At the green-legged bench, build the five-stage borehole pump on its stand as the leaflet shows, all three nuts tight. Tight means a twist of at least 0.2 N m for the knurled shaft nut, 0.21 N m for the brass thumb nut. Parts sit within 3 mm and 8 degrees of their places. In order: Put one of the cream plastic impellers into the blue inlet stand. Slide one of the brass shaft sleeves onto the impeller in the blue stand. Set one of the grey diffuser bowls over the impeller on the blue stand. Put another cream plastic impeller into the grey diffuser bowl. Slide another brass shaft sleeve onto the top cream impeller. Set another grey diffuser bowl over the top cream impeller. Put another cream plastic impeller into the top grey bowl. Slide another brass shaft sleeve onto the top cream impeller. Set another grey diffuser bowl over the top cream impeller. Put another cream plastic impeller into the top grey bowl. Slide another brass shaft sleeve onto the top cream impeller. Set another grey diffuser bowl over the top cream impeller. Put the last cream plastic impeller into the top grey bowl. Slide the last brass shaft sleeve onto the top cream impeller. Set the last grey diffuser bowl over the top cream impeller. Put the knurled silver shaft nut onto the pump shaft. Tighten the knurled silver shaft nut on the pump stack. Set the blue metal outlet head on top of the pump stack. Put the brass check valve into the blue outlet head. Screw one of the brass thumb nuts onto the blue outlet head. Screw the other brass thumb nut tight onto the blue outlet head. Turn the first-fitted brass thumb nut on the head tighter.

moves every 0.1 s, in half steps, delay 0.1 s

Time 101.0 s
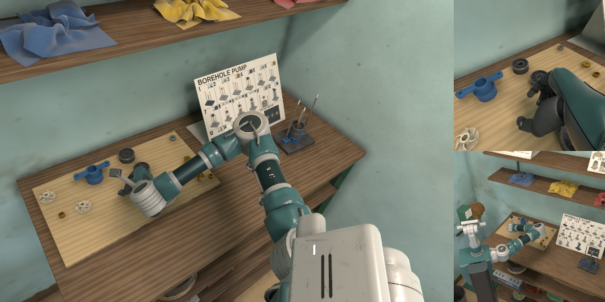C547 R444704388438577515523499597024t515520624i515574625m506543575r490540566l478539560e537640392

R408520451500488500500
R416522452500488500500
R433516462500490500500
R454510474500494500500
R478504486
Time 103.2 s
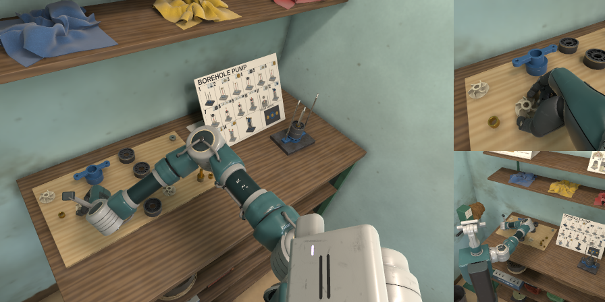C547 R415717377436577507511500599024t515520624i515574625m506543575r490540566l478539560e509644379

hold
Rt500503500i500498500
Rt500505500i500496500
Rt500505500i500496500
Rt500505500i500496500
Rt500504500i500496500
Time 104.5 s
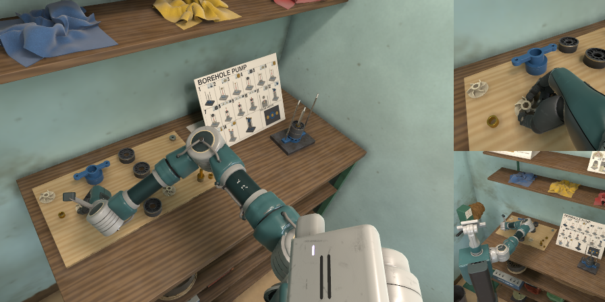C547 R415718377436577507511500599014t515527625i515569626m506543573r490540565l479539558e509644379

Rt500506498i500494498m500500497r500500497l500500498
Rt500505499i500495499m500500497l500500498
Rm500500497r500500497l500500498
R502494499i501495499m500500497r499501498l500501498
R504478499m500501498
R514460505498502501500e518476512
R544452520498506501500
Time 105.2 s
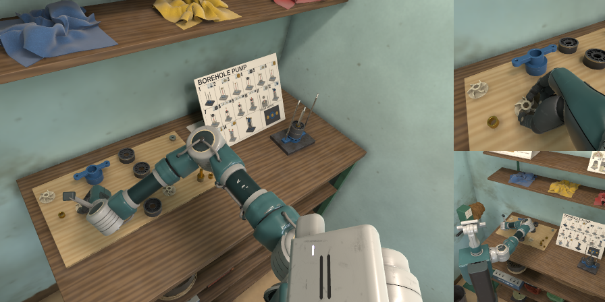C547 R415716378436577507511500599014t515527625i515569625m506543567r490541560l479540554e509644380

R574456538500512500500
R594464548502516499500
R596464551500516500500t501507499i501493499r500501499
R598466550500516500500t501508498i501492498m500500499r500501498l500500499
R599466552500516500500t501509498i501491498m500501497l500501498
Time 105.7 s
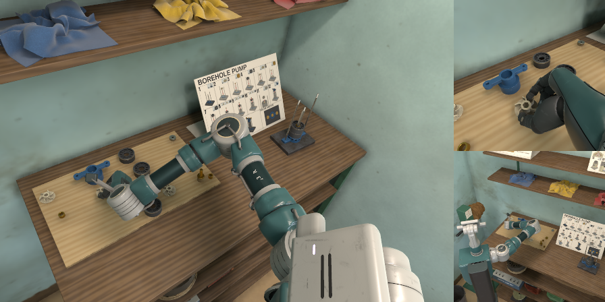C547 R433706387437577513521500598014t515527625i515569625m506544567r490541560l478541554e526639388

R599466552502516499500t501510497i501490497m500500497r500501498
R599466552502516499500t500511497i501488497m500501498r500501498l500501498
R598464550500516500500m500500499
R598464550501516502500r500501499
R599466552501518502500m500500499
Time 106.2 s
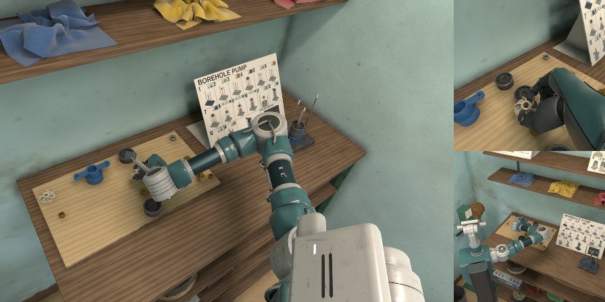C547 R458697401440577522534500594015t515527624i515569625m506545563r490542557l478542551e552641394

R599466552500518500500
R599466552500516500500
R598466550502516499500e600542477
R598466550502516499500t501510498i502490498
R598466550500516500500t500509498i501491498
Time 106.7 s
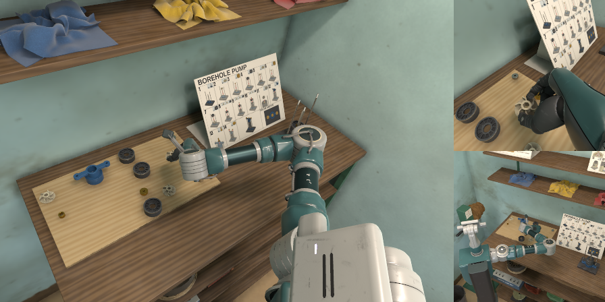C547 R483689414443576530547500588015t515527624i515569625m506545563r490543556l478542551e579649392

R599466552500518500500t501507498i501493498
R598466550500518500500t500506499i500494499m500500501e572534463
R598466550502516499500t500505499i500495499m500500502r500499501l501499501e565536460
R598466550502516499500m500499503r500499502l501499502e558530461
R598464550500518500500i501495499e552524463
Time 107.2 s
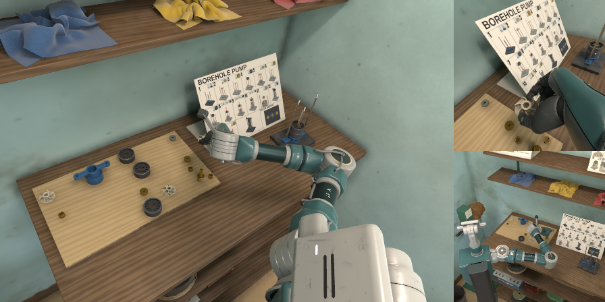C547 R509680428448577538559500581015t515527624i515569625m506545563r490543556l478542551e599658382

R596466551500518500500m500499502r500500502e546520464
R596466551500516500500l500500501e540518466
R596466551502516499500e535512470
R597466549503516500500e532506472
R595466550501518502500e524506478
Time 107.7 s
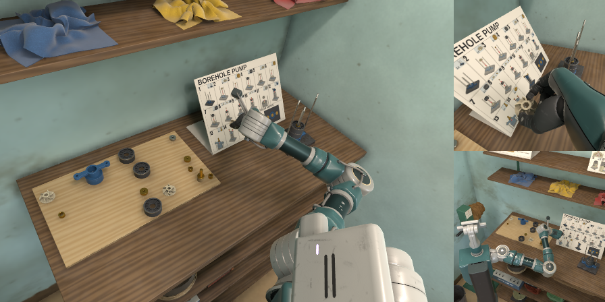C547 R534672442454577545570500571014t515527624i515569625m506544566r490542559l478541554e611663373

R595464550500518500500e515506484
R594464551500516500500e513500488
R595466550502516499500t500506499i500494499e512498489
R595466550502518499500t500505499i500495499e508494494
R594466551502518499500t501506499i501494499e504490499
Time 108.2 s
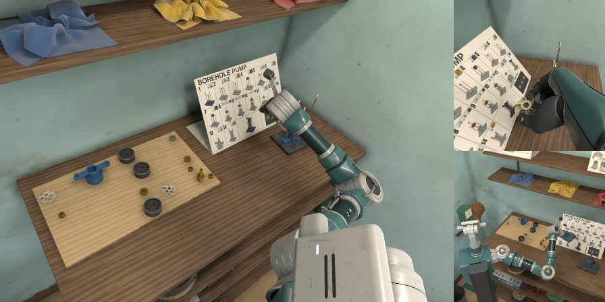C547 R559663456461577551580501560014t515527624i515569625m506544566r490542559l478541554e616664369

R594470551500516500500t501507498i501492498m500501499r500500499l501500499e503490500
R594476551500516500500t501508498i501491498m500501498r500500498e501490502
R592482549502514499500t500509498i501490498r500501498l500501498e501490502
R591494548502514499500t501511497i502489497m500500498r500501498e500492503
R586502547502512499500
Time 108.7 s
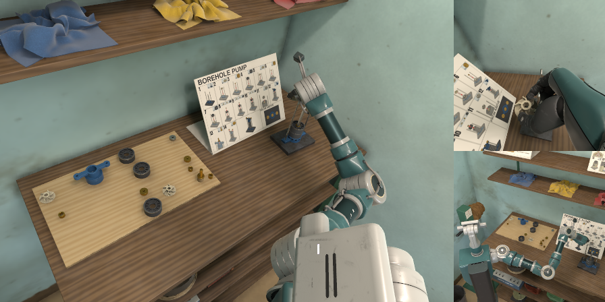C547 R584657469468577556587501549015t515527624i515569625m506545565r490542558l479541552e616661368

R567508538502510499500l500500499
R546508526502508499500m500501499
R523504511e501490502
Rt500508498i500492498e503492498
Rt500505499i500495499m500499501l501500501
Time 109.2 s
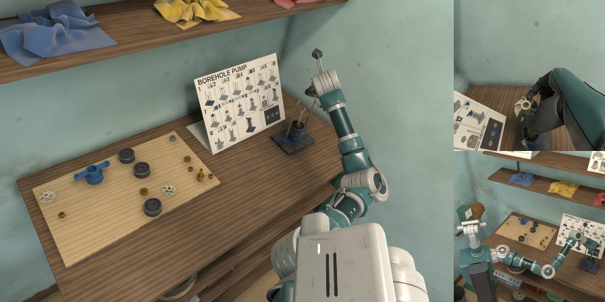C547 R601658478473577558591500542015t515527624i516569625m506545563r490543556l478542551e617659369

Rm500499502r500499501l501499502
Rm500499503r500499502
Rl500499502
R494498499
R492498499
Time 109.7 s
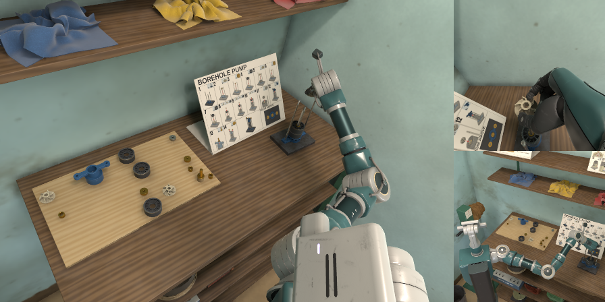C547 R601658478473577558591500542015t515527624i515569625m506544565r490542558l479541553e617658368

hold
hold
hold
R496520495
R497540492
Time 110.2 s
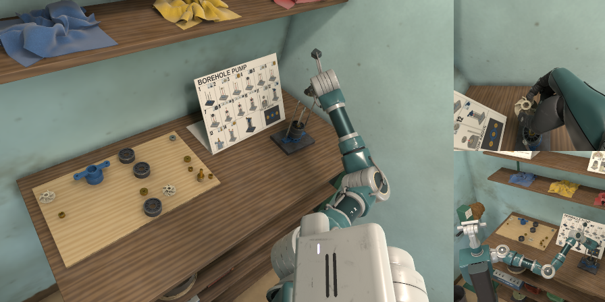C547 R600658478473577558591500542015t515527624i515569625m506544566r490542559l478540554e617658369

R498554494e505524489
R499554496e502528489
R498544497
R496530498500498500500
R498522497
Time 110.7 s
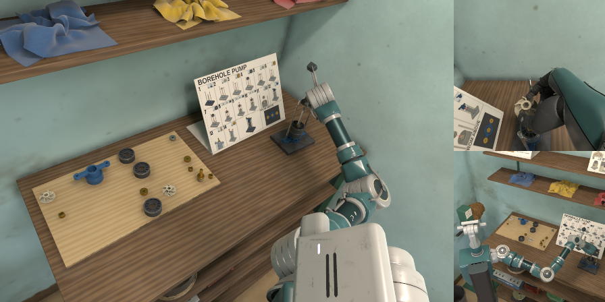C547 R600670478473577558591500542015t515527624i515569625m506544566r490542559l478540554e619663365

R499520498
R499522498
R498524497
R498530497
R496538498
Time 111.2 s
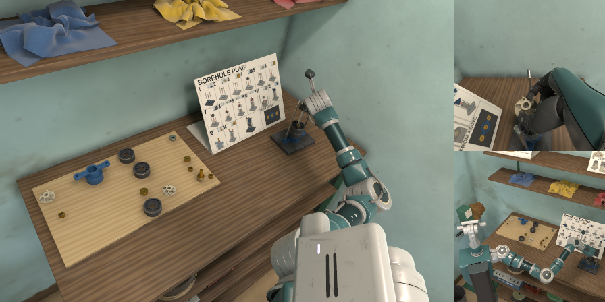C547 R600676478472577558590500543015t515527624i515569625m506544566r490542559l478540554e620665364

R497554500e505500494
R496568498e510490493
R496570498e511480495
R496562498e508472501
R496544498e504476505
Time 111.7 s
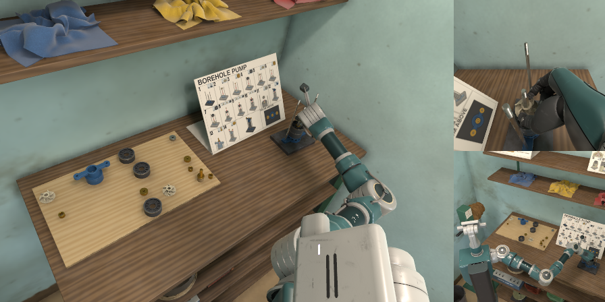C547 R600691477472577558590500543015t515527624i515569625m506544566r490542559l478540554e622664361

R498526497m500500501r500500501e501484504
Rt500503499i500497499m500500503r500500502l501500502e499484506
R497504500t500498500i500499500m500500506r499500503l500500502e497482510
R497500500t500496500i500502500m500500504r499500504l501498503e496490508
Rt500495500m500501504r500498506l501498503e496496505
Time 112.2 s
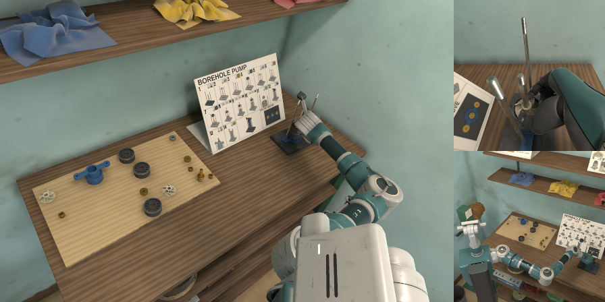C547 R600698477472577558590500543015t515527624i515569625m506544569r490542560l479540555e623659361

Rt500495500i500502500m500500502r500498504l501499503
Rt500496500m500500502r500499503
hold
Rt500496501m500500502l500500501
R496498498
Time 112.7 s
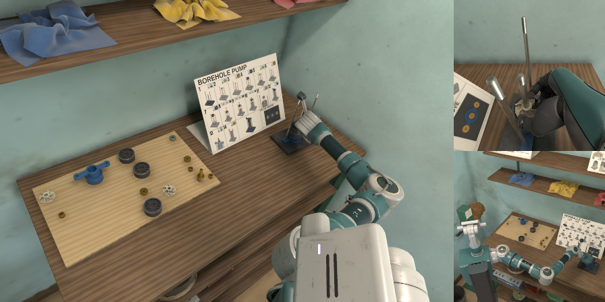C547 R600698477472577558590500543019t515523624i515570625m506544573r490540566l479539559e623658362

hold
hold
R497486492
R501466487t500498500
R506438478t500502500
R512416472t500508499i500495500m500500499r500500499l500501499e515474487
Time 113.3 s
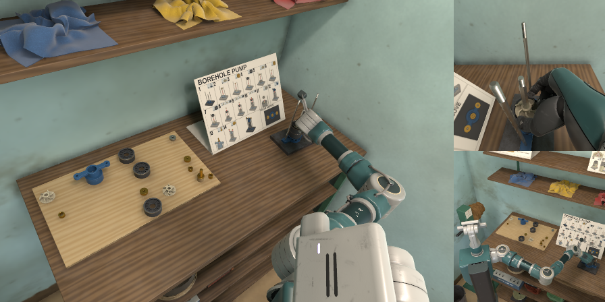C547 R600695476472577558590500543022t515520625i515571625m506544574r490540566l479539559e624657361

R508400477t500504500i500498500m500499500l500501500e510472493
R502392489t500503500i500498500e501466504
R481396491t500499500m500500501e495460511
R462408481500496500500t500502500i500497500e494464512
R437442464500494500500t500507499i500493499m500500498r500500499l501500499e498480504
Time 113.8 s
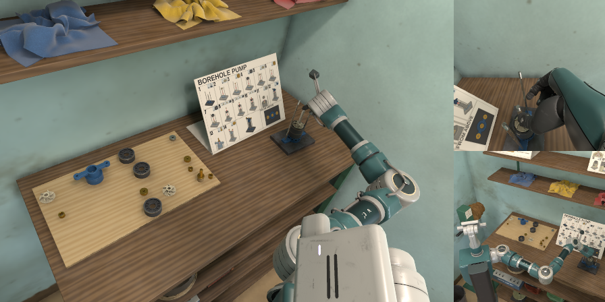C547 R601671472472577558591500543015t515526624i515569625m507543574r490540566l478540559e627648359

R417482454500492500500t500499500i499500500m500500499l501500500
R405512448500490500500t500498500i500502500m499500500r500500501e495506506
R403522447499490498500r500500501
R403524447499490498500m500500501
R401524445499490498500e486508518
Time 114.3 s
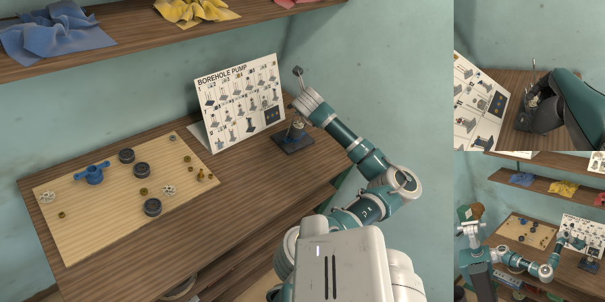C547 R581666461469577556587500549014t515526624i515568625m506543574r490540566l479540559e627646359

R401524445498490501500e480510524
R401524445497490500500e477504529
R403524447499490498500e473502532
R401522445499490498500e465502537
R401522445497490500500e460500541
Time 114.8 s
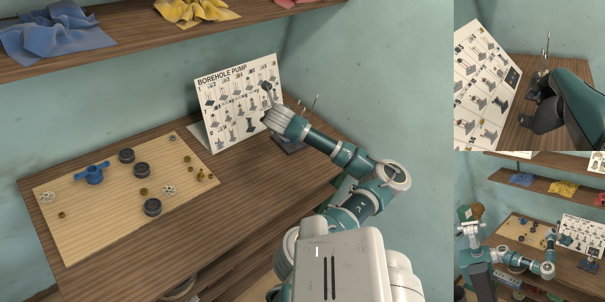C547 R556672448465578552583500556015t515526624i516568625m506543574r490540566l479540559e622647365

R401524445497490500500e457496543
R403524447499490498500e451500545
R403522447500490500500
R401522445500488500500
R403524444497488500500
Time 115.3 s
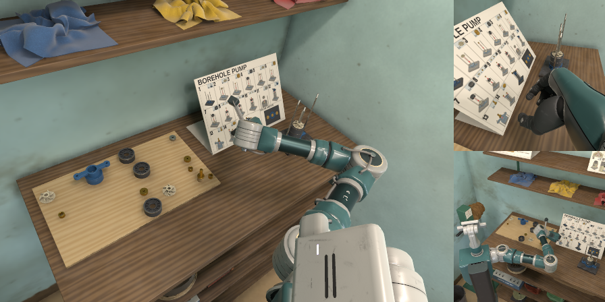C547 R531678434461578549578500563015t515526624i516568625m506543574r490540566l479540559e610646377

R403522444497490500500
R404524446499490498500e417500543
R404524446499490498500e410502540
R404522446499490498500e407500535
R405522443499490498500e402498531
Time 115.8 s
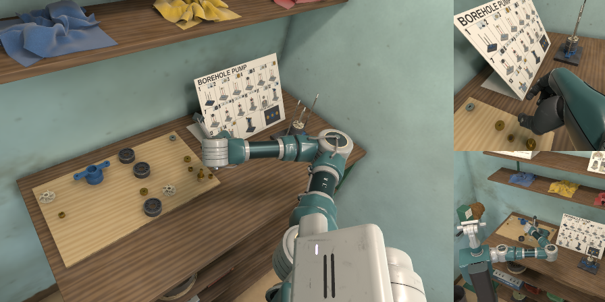C547 R507684421458579544572500570015t515526624i516568625m506543574r490540566l479540559e590645388

R405522443500490500500
R406522445498490501500
R406522445497490500500
R407522444499490498500
R407522444500490500500
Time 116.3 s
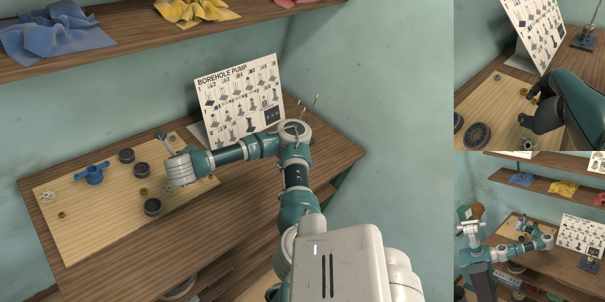C547 R482690408455580539566500575015t515526624i516568625m506543574r490540566l479540559e563645394

R407522444500490500500
R406522445499490498500e401502485
R406520445497490500500e404500480
R407522444497490500500
R409522445500490500500
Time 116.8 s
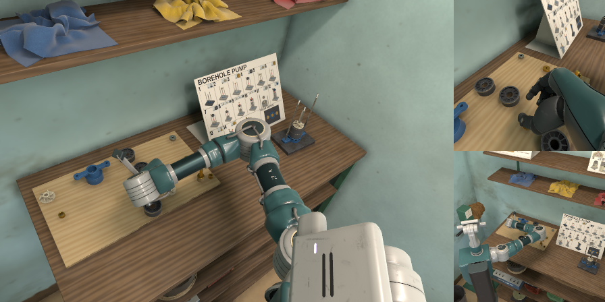C547 R457696394452581535559500581015t515526624i516568625m506543574r490540566l479540559e536646392

R409520445500490500500
R409520445500490500500
R407522444500490500500
R407522444500490500500
R407522444499490498500
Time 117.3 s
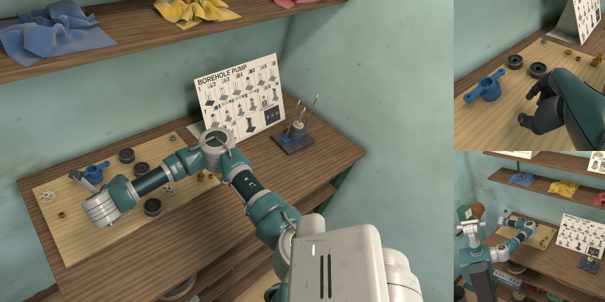C547 R432702381450581531552499585015t515526624i516568625m506543574r490540566l479540559e513649382

R411520446499490498500
R415520448500490500500
R431516459500492500500
R451512469498494501500
R473504483
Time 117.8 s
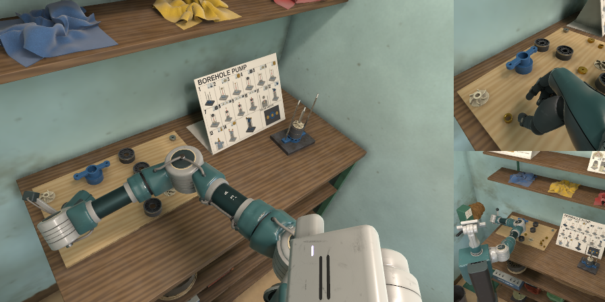C547 R409708368449582526545499589015t515526624i516568625m506543574r490540566l479540559e495653366

R491500491501498502500
hold
hold
hold
hold
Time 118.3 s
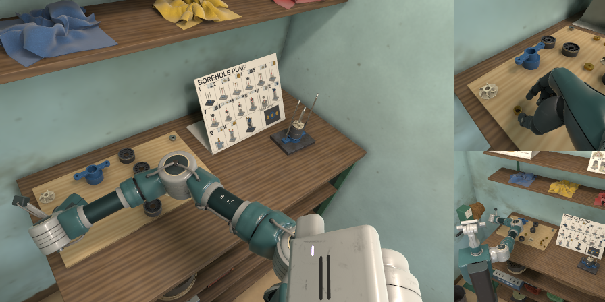C547 R406709366448582525543500590015t515526624i516568625m506543574r490540566l479540559e492653363

R503498498
R506498498
R506498498
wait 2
R494508502
R486520505
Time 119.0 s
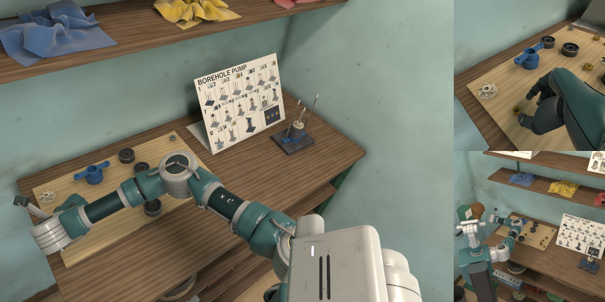C547 R406709366448582525543500590015t515526624i516568625m506543574r490540566l479540559e493653364

R479530508
R479534508
R486530505498498501500
R496526501
R502514499500500500500
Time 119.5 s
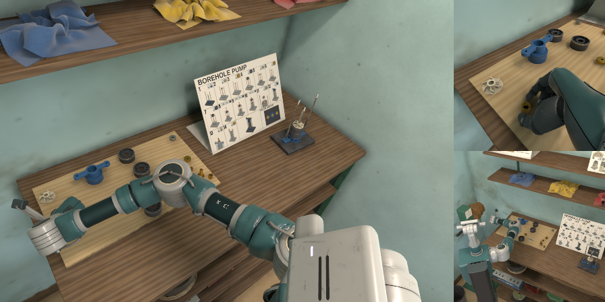C547 R401717368448582524543500590015t515526624i516568625m506543574r490540566l479540559e490657360

hold
Rt499501500
Rt499505499i500496499m500500499r500500499
Rt500509498i501491498m500500497r500500497l500500497
Rt500511498i501490498
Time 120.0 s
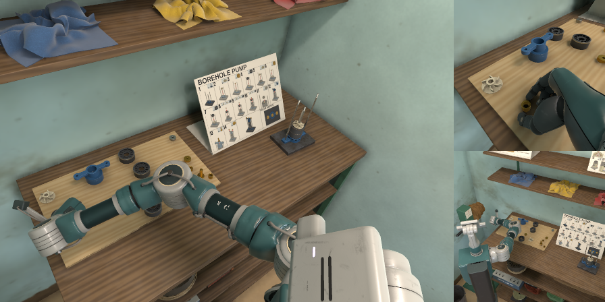C547 R401717368448582524543500590013t516527624i516567625m506543574r490540566l479540559e490658359

Rm500500497r500500497
Rt499508498i500495499m500500497r500500497l501500498
Rt499508498i500495499m500500497l501501498
Rt499509498i500494499m500500497r500500497l501501498
R504498502m500500497r500501497l500500498
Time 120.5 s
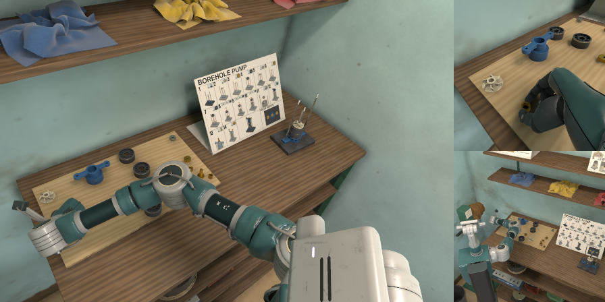C547 R401718368448582524543501590005t517531623i516560624m507544569r490540561l479540555e490658359

R507482503t499510498i501494498m500500497l500500498
R515464507i501493498m500500497r500501497l500500498
R540454521500502500500t500508498i501493498m500500497l500501498
R570458536500506500500t500503499i500496499m500501498r500501498
R588462547500508500500i500497499m500501500r500501500l500501500
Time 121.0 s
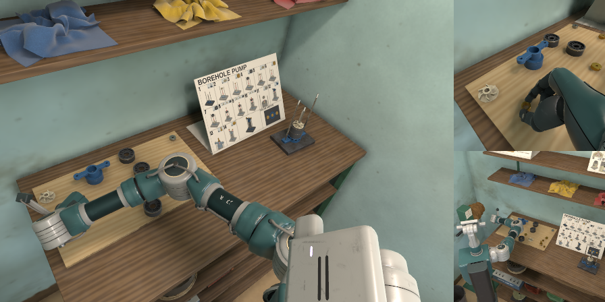C547 R406712371449582525544500590004t516533624i516561625m507544564r490541557l479541552e493655364

R594466551500508500500t501504499i501495499l500500501
R595468550500508500500t501506499
R595468550500508500500t501507498i501493498m500500499r499501499l500500499
R596466551500508500500t500508498i501492497
R596468551500506500500t500509498i501490497
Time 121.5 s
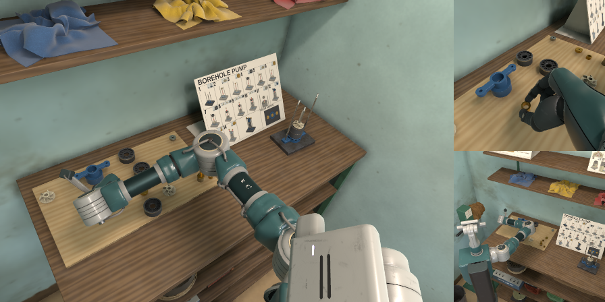C547 R430703384450582528550501587005t516533624i516561625m507545564r490542557l478541552e512649381

R596468551502508499500
R596468551502508499500t501510497
R595468552500508500500m500501499
R595468552500508500500t501508498i501492498
R595468550500508500500t501504499i501495499
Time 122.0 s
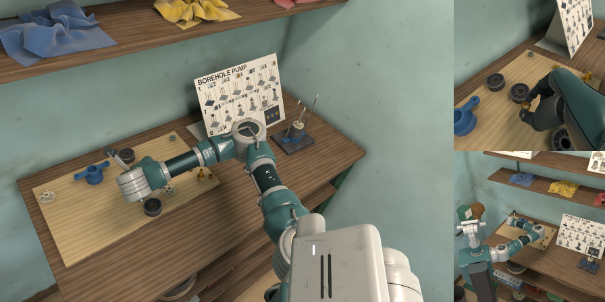C547 R455695398452582531555501583005t515533624i516561625m507545563r490543556l478541551e535646392

R595468550502508499500t501503500i501496499m500499502r500500501l501500501
R596468551502508499500t501503499m500499503r500500502l501499502
R596468551500506500500r500499502
R596468551500506500500m499500502
R595468550500508500500
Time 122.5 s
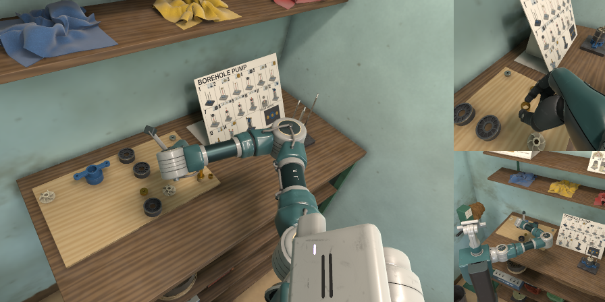C547 R479688411454582534560501580005t516532624i516561625m507544565r490542558l479541553e562644395

R595468550502508499500
R595468550502508499500e597508474
R596468551500508500500e595512468
R596468551500508500500e589516466
R596468551500508500500
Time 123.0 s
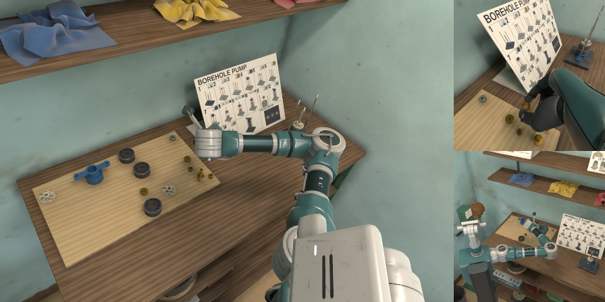C547 R504680425456582537566501576005t516532624i516561625m506544566r490542558l479540553e588645389

R595470550502508499500
R595468550502508499500
R595468550500508500500e564512459
R595468550500508500500e555514460
R595468550500508500500e549512462
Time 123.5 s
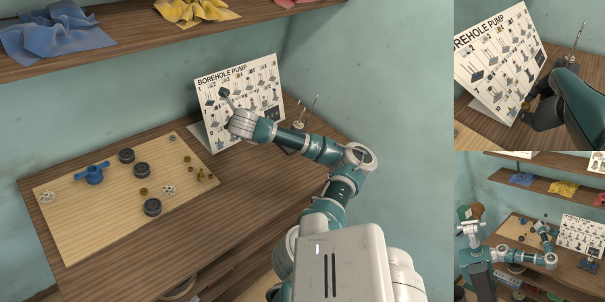C547 R528672438459582540570501571005t516532624i516561625m506544566r490542558l478540553e607648379

R595468550502508499500e541508465
R594468551503508500500
R594468551501508502500
R592470549500508500500
R592468549500508500500e519502482
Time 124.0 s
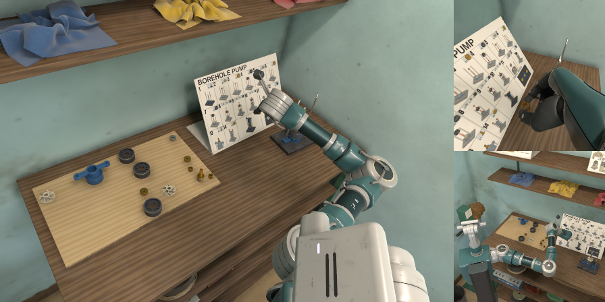C547 R553664452462582542575501566005t516532624i516561625m506544566r490542558l478540553e617649370

R592468549502506499500e515506484
R594470551502508499500e509498491
R592472549502508499500t501505499i500495498r500500501l500500501e507494493
R590478549500508500500t501506499i500494498r500501500l500501500e502492499
R590488549500506500500t501507498i501493498m500500499r500501499l500501499e500498500
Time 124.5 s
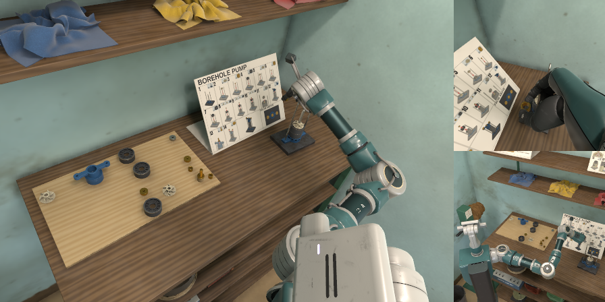C547 R578657465465582545579500562005t516532624i516561625m506544566r490542559l478540553e621649366

R590498549502506499500t500509498i501492498m500500498r500501498e496500505
R584504545503506500500t501510497i502491497r500501498l500500498
R565508535i501490497m500501498
R544508523502504499500t501510497r500500499
R520504510i501490497r500500499l501501499
